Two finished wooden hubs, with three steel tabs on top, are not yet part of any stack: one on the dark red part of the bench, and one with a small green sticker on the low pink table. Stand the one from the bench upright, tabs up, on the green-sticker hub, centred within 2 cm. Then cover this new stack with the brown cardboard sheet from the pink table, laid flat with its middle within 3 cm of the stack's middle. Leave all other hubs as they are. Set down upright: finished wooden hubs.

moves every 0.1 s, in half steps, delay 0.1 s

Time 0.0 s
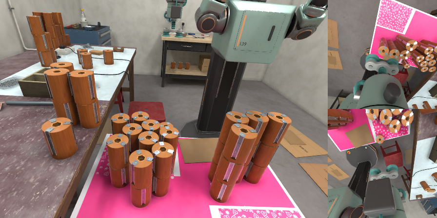C530 R507523421500600499400500495040e567429449 L612518359500600499400500496040e649449430

hold
R488498487503502503500
R472498466506504510500
R452498443510506518500
R438496424511508522500
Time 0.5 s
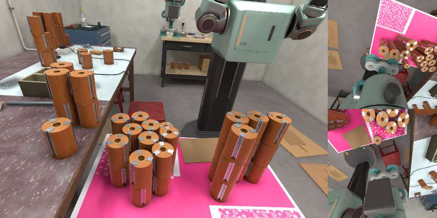C530 R504523416495600503400495497040e566430446 L612517359500600499400500496040e649449430

R429496414514508525500
R426498413514508528500 L501500499
R427500412512510529500
R429502411511510530500
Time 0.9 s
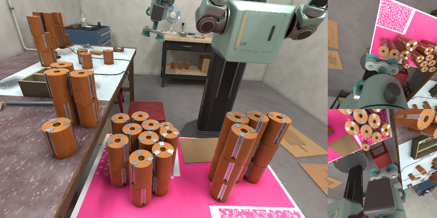C530 R488522398478596514403477502040e562438432 L612518358500600499400500496040e649449430

R432504411512510532500
R430506409511510533500
R433508410511508536500
R435510411509508537500
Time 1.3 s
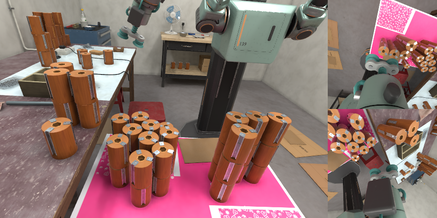C530 R474523379459588525411456506040e555451417 L612518358500600499400500496040e649449430

R438512418508508539500
R442514423506508540500
R448516429506508540500
R453518435505506541500
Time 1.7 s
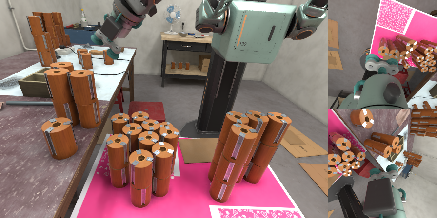C530 R461525362439572534426433508040e548470405 L612518358500600499400500496040e649449430

R457520442503504543500
R461520449503502543500
R464520457502500541500
R468522461502498541500
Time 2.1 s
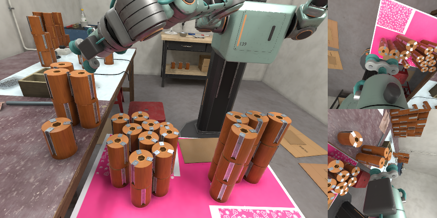C530 R453530350422550538449414508040e541492398 L612518358500600499400500496040e649449430

R473520470500498540500
R479518476499498535500
R484514485498496528500
R489512491500496521500
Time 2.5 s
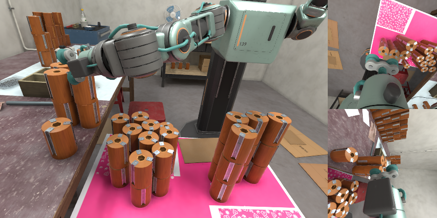C530 R447534344412528537473404508040e532510398 L612518358500600499400500496040e649449430

R493506495501498513500
R497504497
hold
hold
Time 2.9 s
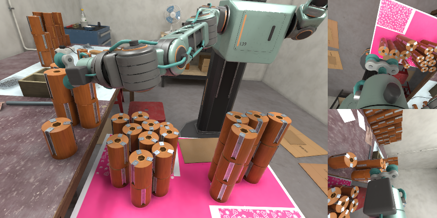C530 R446535343409521536480402508040e529516399 L612518358500600499400500496040e649449429

L507500502
L546500504
L589498504
L612498505
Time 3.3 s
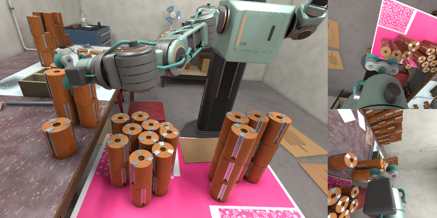C530 R446536343409522536480402508040e529516399 L622518359500600499400500496040e655446431

L607500506
L565498504
L521498500
L500500500
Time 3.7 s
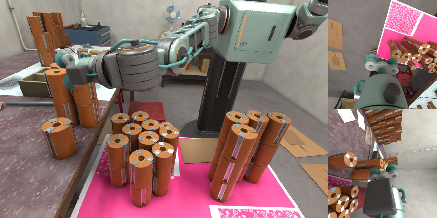C530 R447535343409521536480402508040e529516399 L637518360499600499400499496040e664442432

hold
hold
R501502501 L503504500
R500514500e503514500 L500514500e500516500
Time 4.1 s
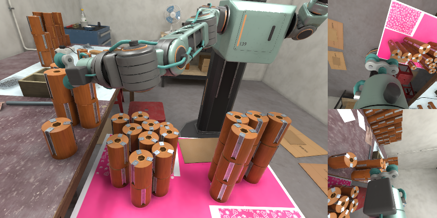C530 R446535343409521536480402508040e529516399 L636518360500600499400500496040e664442432

R500526500e503526500 L497526500e500528500
R500534500e501536499 L499534499e499536501
R500542500e500542500 L500542500e500540500
R500552500e496550501 L501552501e501546499
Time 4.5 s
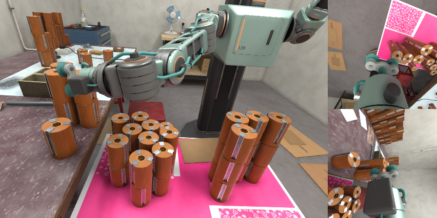C530 R446542343409522536480402508040e529521399 L636524360500600499400500496040e663447432

R500552500e496550501 L500552500e502546496
R500546500e499546501 L500546500e500544497
R500542500e500542500 L500542500e500542500
R500540500e500542500 L501542501e500542500
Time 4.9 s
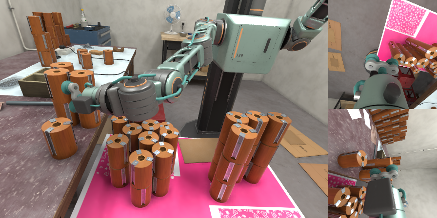C530 R446552343409521536480402508040e528531399 L636535360500600499400500496040e664457432

R500542500e500542500 L500542500e500542500
R500542500e501542499 L500540500e500542500
R500542500e501542499 L500542500e500542500
R500542500e500544500 L500544500e500542500
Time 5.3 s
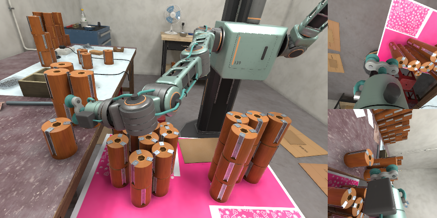C530 R446563343409521536480402508040e528542399 L636545360500600499400500496040e664468432

R500540500e501542499 L500540500e500542500
R500540500e501542499 L500540500e500542500
R500540500e501542499 L500542500e500542500
R501542501e500544500 L501544501e500542500
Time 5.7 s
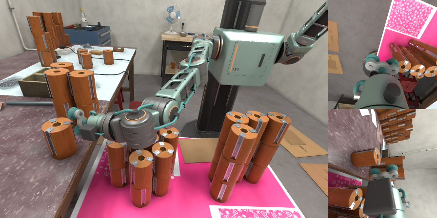C530 R446571343409521536480402508040e528551399 L636554360500600499400500496040e664477432

R500542500e500542500 L501540501e500540500
R500540500e500540500 L500538500e500540500
R500540500e500540500 L500540500e500542500
R500542500e501542499 L500542500e500542500
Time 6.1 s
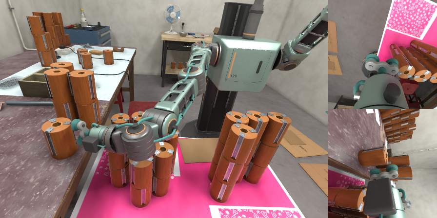C530 R446580343409521536480402508040e528560399 L636563360500600499400500496040e664486432

R500542500e500544500 L500544500e500544500
R500540500e501542499 L500542500e500542500
R500536500e504538499 L500536500e500540503
R500526500e506532498 L500526500e498536504
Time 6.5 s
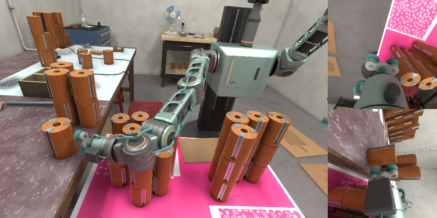C530 R446588343409521536480402508040e528567399 L636571360500600499400500496040e664493432

R501514501 L501514501e500522503
R501506501
hold
hold
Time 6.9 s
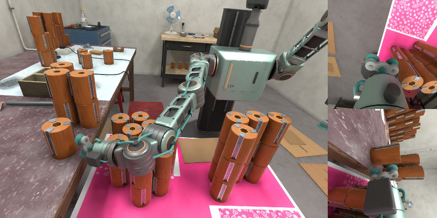C530 R446591343409521536480402508040e529571399 L636573360500600499400500496040e664498433

hold
L500502500
R493500501500500503460
R471500507
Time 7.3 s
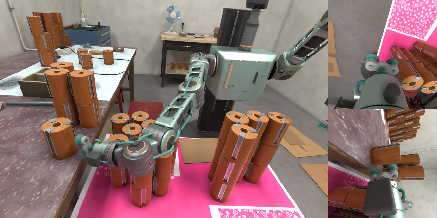C530 R446591343409521536481402508040e528572399 L636573360500600499400500496040e664498432

R454500514
R455500516
R467498511
R477498507
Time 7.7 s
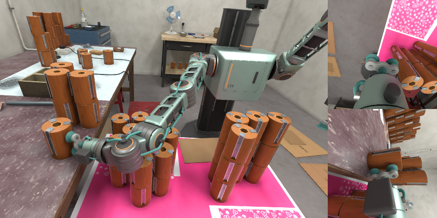C530 R438591346409520536481402508000e522573401 L636573360500600499400500496040e664498432

R483500507 L500500500
R487500506
R490500504
hold
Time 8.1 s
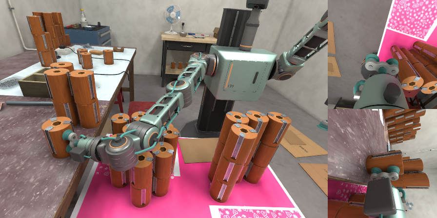C530 R434591347409520536482402507000e518573402 L636573360500600499400500496040e664498432

hold
R500498500
hold
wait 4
R503482497500500500500e499496501
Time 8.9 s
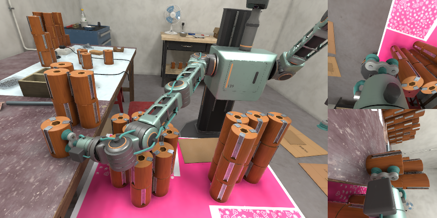C530 R434591347409519536482402507000e517574403 L636573360500600499400500496040e664498432

R509468492499500501500e501490499
R517470480497494503500e503492497
R523476466494490502500e497492503
R524478473496490498500e512496495 Le500498500
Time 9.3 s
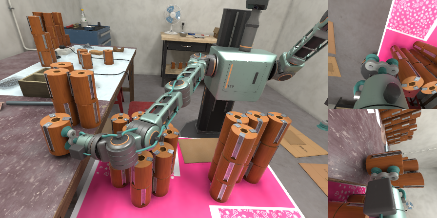C530 R437586344407516534485401507000e517573403 L636573360500600499400500496040e664498433

R522474491500496494500
R525470513
R531474526502502496500
R544476544502508496500
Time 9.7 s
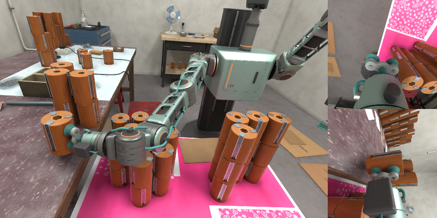C530 R440582342407518531484402507000e525571400 L636573360500600499400500496040e663498432

R556480560499512496500
R568488574497516497500
R577494581500518497500
R577500587500518497500
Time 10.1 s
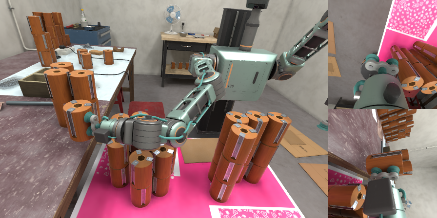C530 R454578356410518539484402508000e553557397 L636573360500600499400500496040e663498432

R572500591500516497500
R561498596499514499500
R552498601497512497500
R543498606497510497500
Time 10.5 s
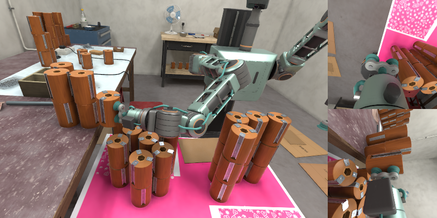C530 R466578373413517547485401508000e567548399 L636573360500600500400500496040e663498432

R540498609497510497500e536426532
R537498609e515416535
R539498607e498404540
R549502604e487404543
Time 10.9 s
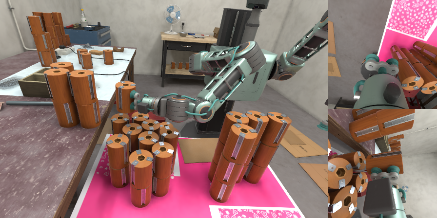C530 R475578395416517551486401509000e575533406 L636574360500600500400500496040e663498432

R559508597499500496500e480412544
R569520583499496496500e477430537
R574532568497494497500e472450525
R574544544497494497500e481480509
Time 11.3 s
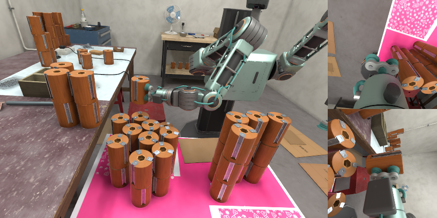C530 R487580415415517550485401508000e573516414 L636573360500600499400500496040e663498432

R565550522497496497500e500506497
R552546510499496496500e513518494
R537536505499496496500e513516494
R518522503
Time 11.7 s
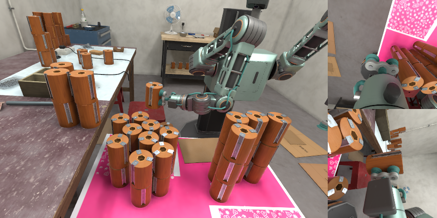C530 R501589421413516546485401507000e573516414 L636574360500600499400500496040e663498432

R504508502
hold
R499498501497500497500
R499502501
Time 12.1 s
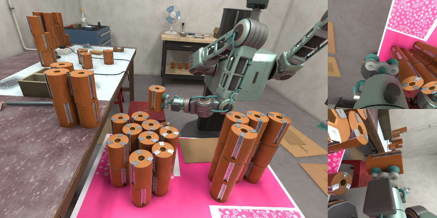C530 R504592422412517545485401507000e574517414 L636574360500600499400500496040e663498432

R490522504499496499500
R484546503500492500500
R499566496501492499500
R525574489
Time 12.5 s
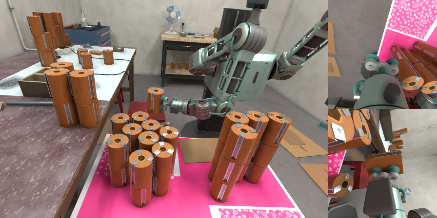C530 R502597422411516543486401507000e573522410 L636573360500600499400500496040e663498432

R551554492497500497500e514544485
R564526497497506497500e504514496
R558506499496508496500e500496503
R545502500498508494500e504494504
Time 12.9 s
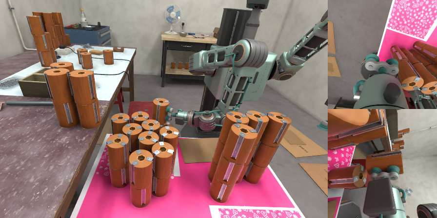C530 R511608420411515543486401506000e576532406 L636574360500600499400500496040e663498432

R526510499499506496500e504508499
R513522497e502520493
R504526496e501524492
R501520499e498516494
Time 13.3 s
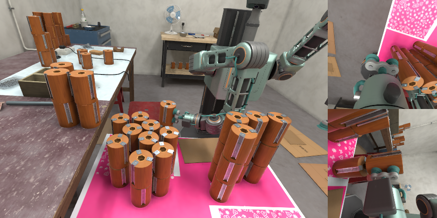C530 R518612420413516546486401507000e577535406 L636574360500600499400500496040e663498432

R499512501e493508495
R499508501e495506497
R500508500e495504497
R500508500
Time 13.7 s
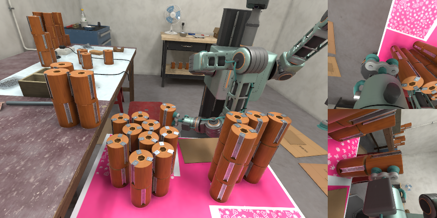C530 R518615420413516546485401507000e577537405 L636573360500600499400500496040e663498432

hold
hold
hold
R500502500500500500530
hold
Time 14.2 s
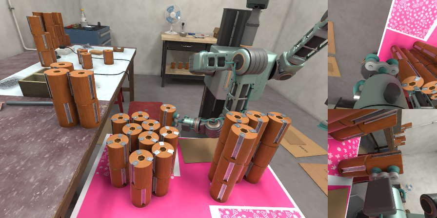C530 R518616420413516546486401507000e577538404 L637573360500600499400500496040e663498432

hold
hold
hold
R500500500
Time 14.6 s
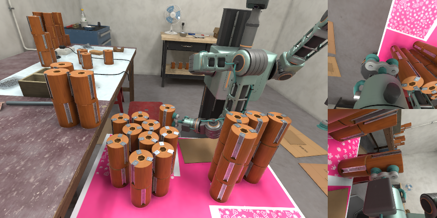C530 R518616420413516546486401507040e577538404 L636573360500600499400500496040e663498432

hold
hold
R507500496
R522498491
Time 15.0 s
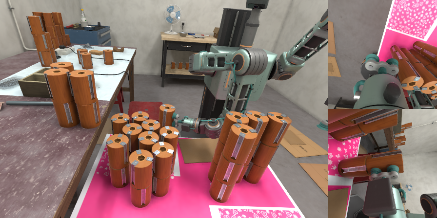C530 R518616419413516546486401507040e577538405 L636573360500600499400500496040e663498432

R533500498499496496500
R534508518497492487500
R532518527493490477500
R531522520491492468500
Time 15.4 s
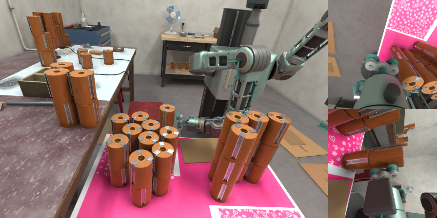C530 R525618422412525541476403509040e578533407 L636573360500600499400500496040e663498432

R531526508488492465500
R530526498487494464500
R530526492488496462500
R530526489487498461500
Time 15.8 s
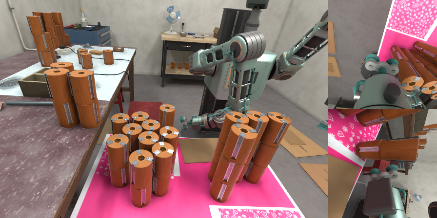C530 R531623422419547534455412515040e572526408 L636573360500600499400500496040e663498432

R530526489485498462500
R532524488485498462500
R533524486487498464500
R535522485485500462500e433482506
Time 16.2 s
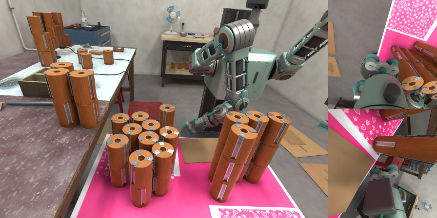C530 R538628420435571527433429522040e561519410 L636573360500600499400500496040e663498432

R535522485485500462500
R536522484485500462500
R538522485487500464500
R539520487485500462500
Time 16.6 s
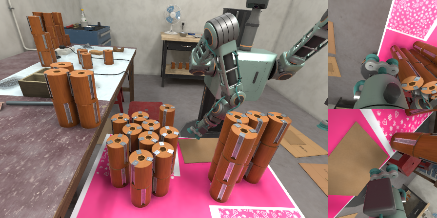C530 R546634416459589517415455528040e545515411 L636573360500600499400500496040e663498432

R540518488485500462500
R540518488484500464500
R540518488485502465500
R537516491488502468500
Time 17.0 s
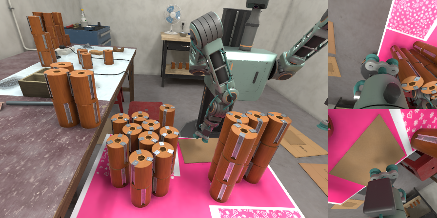C530 R554637414481598508407479531040e536516412 L636573360500600499400500496040e663498432

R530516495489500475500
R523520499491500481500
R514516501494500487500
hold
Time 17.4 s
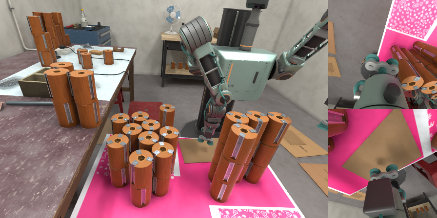C530 R560641412498600501406497533040e527520412 L636573360500600499400500496040e663498432

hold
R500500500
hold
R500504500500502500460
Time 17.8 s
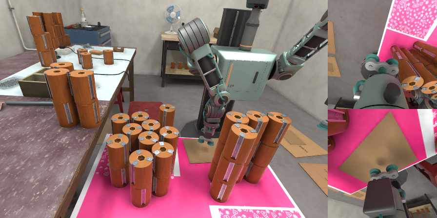C530 R560642413499600500405499532040e526521411 L636573360500600499400500496040e663498432

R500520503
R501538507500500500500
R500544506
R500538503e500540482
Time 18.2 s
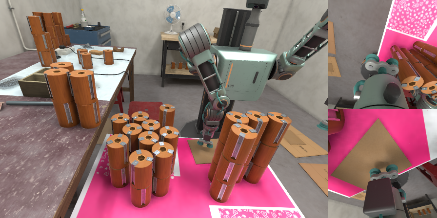C530 R561647413499600500406499533000e527525409 L636573360500600499400500496040e663498432

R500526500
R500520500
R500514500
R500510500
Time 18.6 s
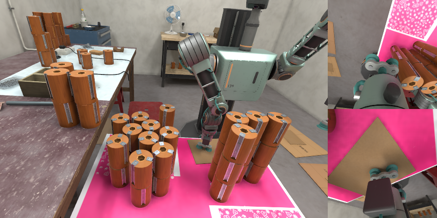C530 R560653413499600500406499533000e527532406 L636573360500600499400500496040e663498432

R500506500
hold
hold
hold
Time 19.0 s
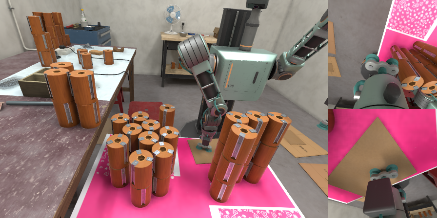C530 R560653413500600499406500533000e527533406 L636573360500600499400500496040e663498432

R500494500e501494499 L500492500e500494500
R500482500e501482499 L500480500e500480500
R500468500e501468499 L500466500e500466500
R501456501e501456501 L500456500e500458500
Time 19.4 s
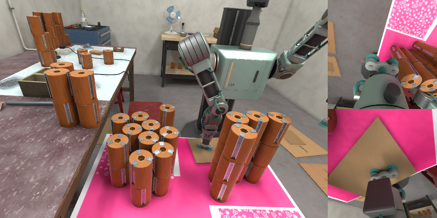C530 R560651413499600500406499533000e527531405 L636570360500600499400500496040e663496433

R500446500e500446506 L500446500e498454504
R500450500e498450504 L500450500e500456503
R499456501e499456501 L500456500e500458500
R500460500e500460500 L500462500e500460500
